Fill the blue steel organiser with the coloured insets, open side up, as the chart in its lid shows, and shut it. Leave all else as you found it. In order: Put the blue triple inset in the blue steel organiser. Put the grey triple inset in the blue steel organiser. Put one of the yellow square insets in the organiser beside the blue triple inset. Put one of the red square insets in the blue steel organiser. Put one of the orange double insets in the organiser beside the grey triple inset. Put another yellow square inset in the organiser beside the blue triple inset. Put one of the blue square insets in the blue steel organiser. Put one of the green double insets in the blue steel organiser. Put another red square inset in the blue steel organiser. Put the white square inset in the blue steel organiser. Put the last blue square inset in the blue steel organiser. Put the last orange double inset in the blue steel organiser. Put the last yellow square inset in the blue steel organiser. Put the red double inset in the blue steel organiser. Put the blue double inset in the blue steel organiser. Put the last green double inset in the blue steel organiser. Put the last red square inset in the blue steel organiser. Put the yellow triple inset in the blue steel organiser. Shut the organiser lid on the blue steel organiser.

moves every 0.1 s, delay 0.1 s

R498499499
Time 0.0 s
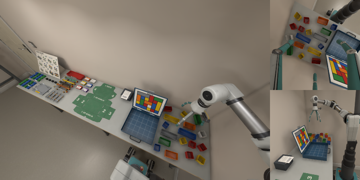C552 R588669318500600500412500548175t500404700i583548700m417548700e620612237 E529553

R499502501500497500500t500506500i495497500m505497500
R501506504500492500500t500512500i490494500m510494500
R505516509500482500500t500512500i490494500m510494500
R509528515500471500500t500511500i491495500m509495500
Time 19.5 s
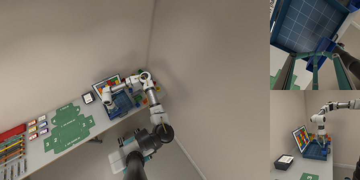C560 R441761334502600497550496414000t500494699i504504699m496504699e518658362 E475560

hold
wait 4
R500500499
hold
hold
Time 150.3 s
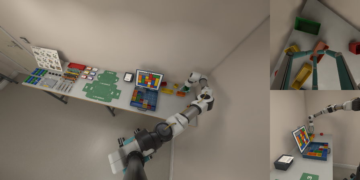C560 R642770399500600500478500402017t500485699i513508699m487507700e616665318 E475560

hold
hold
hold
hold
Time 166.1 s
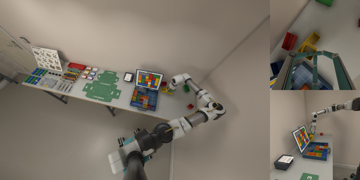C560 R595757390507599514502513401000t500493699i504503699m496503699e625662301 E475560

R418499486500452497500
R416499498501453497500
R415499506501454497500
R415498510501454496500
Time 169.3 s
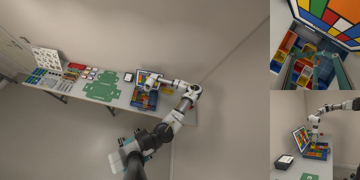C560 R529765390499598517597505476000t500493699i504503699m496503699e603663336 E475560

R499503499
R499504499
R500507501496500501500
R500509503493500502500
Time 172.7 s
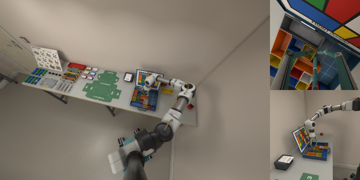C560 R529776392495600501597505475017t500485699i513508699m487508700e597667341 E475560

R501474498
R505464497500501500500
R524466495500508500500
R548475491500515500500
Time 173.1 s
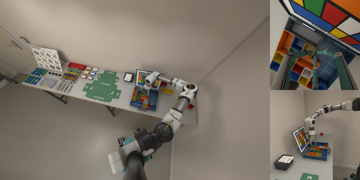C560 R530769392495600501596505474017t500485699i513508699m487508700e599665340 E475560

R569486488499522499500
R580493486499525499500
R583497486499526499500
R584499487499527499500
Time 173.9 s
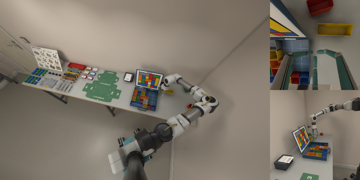C560 R578764387497600502569503428017t500485699i513508699m487508700e620662313 E475560

R560499550499531499500
R547499565500530499500e474505545
R532498575500531499500e460506561
R518497577500532498500
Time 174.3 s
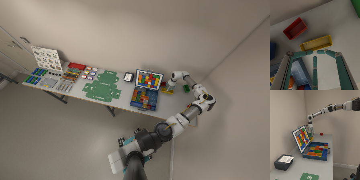C560 R598765406498600500537501407017t500485699i513508699m487508700e614663322 E475560

R495497564500530498500
R475498546500526498500
R468501526501518498500
R472504513501511499500
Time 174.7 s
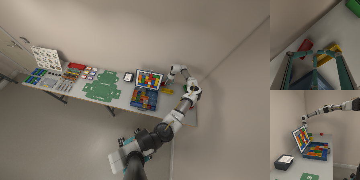C560 R595765423499600499508500400017t500485699i513508699m487508700e601665337 E475560

R482508505
R489511501
R494512499
R497512498
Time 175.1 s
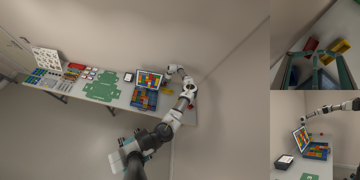C560 R591769425500600500504500400017t500485699i513508699m487508700e598666339 E475560

R498508498
hold
hold
hold
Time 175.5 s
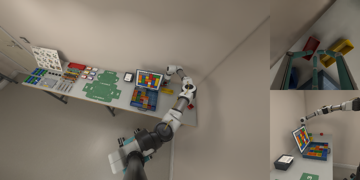C560 R590771425499600500504500400017t500485699i513508699m487508700e598668340 E475560

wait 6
R499503497
R499510497500499499500
R499515497
R499516497
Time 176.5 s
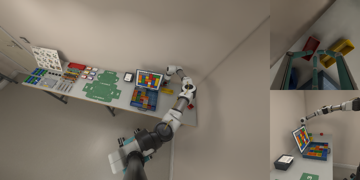C560 R590773425500600500504500400017t500485699i513508699m487508700e597669341 E475560

R500511498
hold
hold
hold
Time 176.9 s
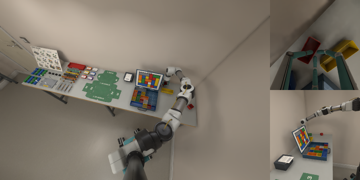C560 R591777425500600500505500400017t500485699i513508699m487508700e596670341 E475560

hold
R499498497t500504500i496497500m504497500
hold
Rt500504500i496498500m504497500
Rt500504500i496498500m505497500
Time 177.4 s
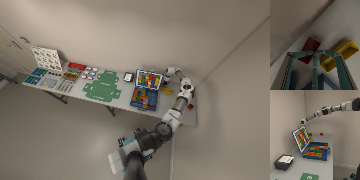C560 R591777425500600500505500400010t500488699i510506699m490506700e596670341 E475560

Rt500504500i496498500
Rt500499500i496497500m505497500
Rt500499500i496497500m500500499
Rt500504499i497498499m504497498
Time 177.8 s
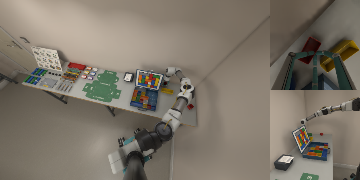C560 R591777425500600500505500400003t500489700i506504700m494503700e596670341 E475560

Rt500511497i489494495m512493495
Rt500517494i482490491m519489491
R499493499t500517493i480488489m521487489
R499483500
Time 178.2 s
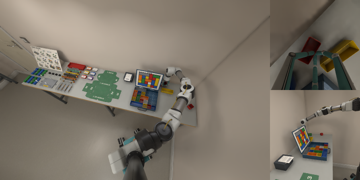C560 R591777425500600500505500400000t500492699i504503699m496503699e596670341 E475560

R500465501
R500444503m520488490
R503441491500494500500i481488490
R507456470500483500500
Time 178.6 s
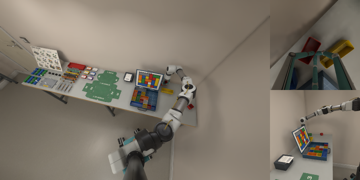C560 R591766426500600500505500400000t500492699i504503699m496503699e599665339 E475560

R513476445501471499500
R516489427501461499500
R517494417502455499500
R516497412502452500500
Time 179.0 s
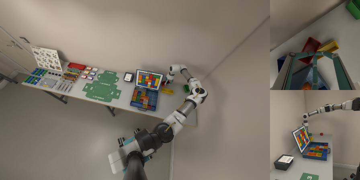C560 R594758413501600502530501405000t500492699i504503699m496503699e611662326 E475560

R508498417502450500500e538504424
R496498427501448500500e528505435
R474499448501449500500
R451499472501452501500
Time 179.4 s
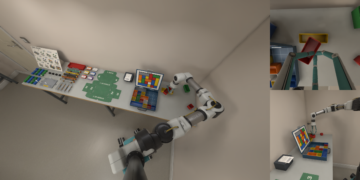C560 R597758386500600505580503440000t500492699i504503699m496503699e626663299 E475560

R432499494501463501500
R421499509500477501500
R416499518
R414499521
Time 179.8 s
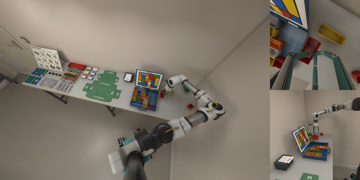C560 R576758384497600506596504474000t500492699i504503699m496503699e622662309 E475560

R418499520
R426499518
R441500514e470497542
R458501509
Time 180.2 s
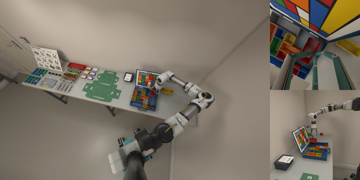C560 R552758390497600505597504476000t500492699i504503699m496503699e612662326 E475560

R474504505
R486507503
R494508502
hold
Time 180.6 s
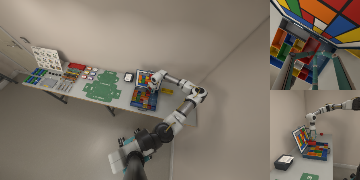C560 R543761393497600505597504476000t500492699i504503699m496503699e608662331 E475560

hold
R499499498501500500500
hold
hold
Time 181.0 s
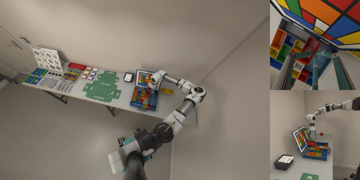C560 R543762393497600505597504476000t500492699i504503699m496503699e607662331 E475560

hold
R500502500499501499500
R500505500
R500507500
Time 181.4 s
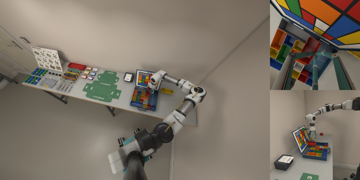C560 R543762393497600505597504475000t500492699i504503699m496503699e607662332 E475560

R500507500
R500506499
R500505499
R499504498
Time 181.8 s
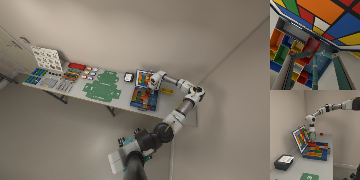C560 R543765394498600505597503475000t500492699i504503699m496503699e606663333 E475560

R499503498
R499503497
R499504498
R499506499499500500500
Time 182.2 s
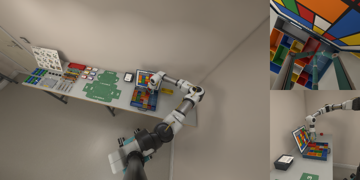C560 R543767393498600505597503475000t500492699i504503699m496503699e606663333 E475560

R500509499498500501500
R500507499
R500504499
hold
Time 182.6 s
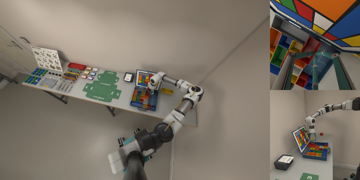C560 R543770393497600503597503475000t500492699i504503699m496503699e605664334 E475560

hold
hold
R499506500499500500500
R499513501498500500500
R498517501
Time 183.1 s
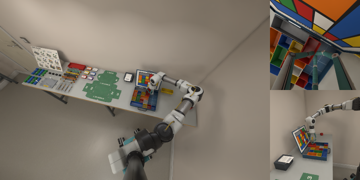C560 R543770394497600503597504475000t500492699i504503699m496503699e605664334 E475560

R497516501
R498512500
R498507499
R498503499500500500500
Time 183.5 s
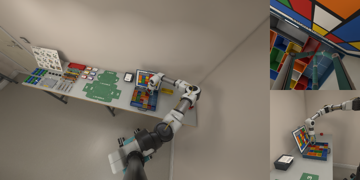C560 R542776394497600501597503475000t500492699i504503699m496503699e602666336 E475560

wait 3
Rt500508497i490494495m510494495
Rt500501500i500500501m500500501
Rt500499500i501500500m499500500
Rt500498500i501500500m499500500
Ri501500499m498500499
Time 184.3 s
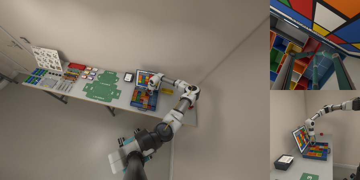C560 R542777394497600501597503475003t500491699i506505700m495505700e602666337 E475560

R500499498t500498500i502501500m498501500
Rt500494500i506503500m493503500
Rt500494500i507503500
Rt500497500i505502500
hold
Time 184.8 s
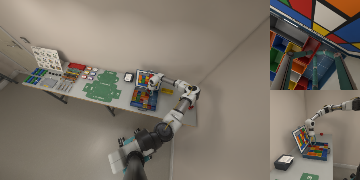C560 R542777394497600501597503475016t500484699i512507699m488507699e602666337 E475560

R500496499
R501491498
R501481498
R500468498e507489495
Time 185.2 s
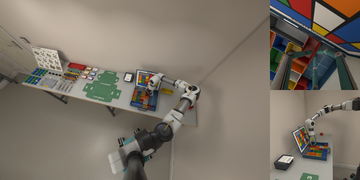C560 R543776394497600501597503475017t500484699i513508699m487508699e603666336 E475560

R510464496
R528471492
R546482488
R557491485
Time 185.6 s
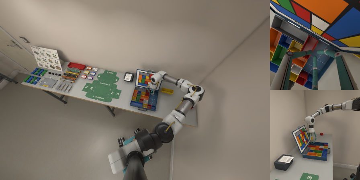C560 R548765393497600501597503475017t500484699i513508699m487508699e609662330 E475560

R560495485
R560497485
R560498486
R561499489
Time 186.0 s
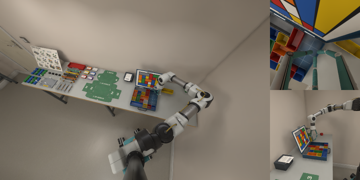C560 R564764389497600501597503475017t500484699i513508699m487508699e616662320 E475560

R560499497499499500500
R558499508500496500500
R552498522500492500500
R545498535500488500500
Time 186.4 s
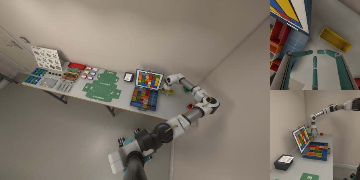C560 R583764389496600500597504476017t500484699i513508699m487508699e621662311 E475560

R537499545500485500500
R530499551501484500500
R524499555501484500500e468503548
R519498557501483500500e461504551
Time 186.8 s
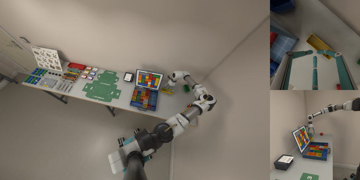C560 R597764403495600499600504492017t500484699i513508699m487508699e614663322 E475560

R507498557501481500500e453508556
R492497555501478500500
R474497548501477501500
R459498537501477501500
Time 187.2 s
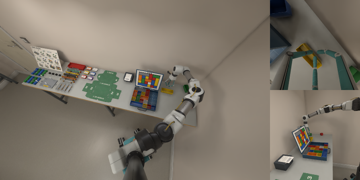C560 R600765420495600498599505510017t500484699i513508699m487508699e603665334 E475560

R458498524501481500500
R470498511501488500500
hold
hold
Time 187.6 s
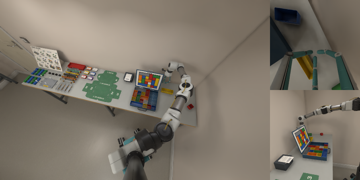C560 R589765430495600497594506532017t500484699i513508699m487508699e592668344 E475560

hold
hold
R491498500501497501500
R481498503501494502500
